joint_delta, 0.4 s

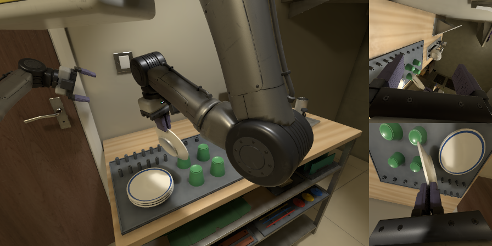R joints -16 23 -54 139 -8 -109 -6, 153 -104 229, 13 -6 -99, -86 49 -14, 5. L joints -33 0 25 136 69 -72 21, 276 248 310, 65 -61 -45, 24 -39 89, 94. Torso joints 622. Base. Camera -296 -303 474, 86 25 -45, 25 -97 -6

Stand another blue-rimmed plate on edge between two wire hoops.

R576522686505728446447495 B500500500
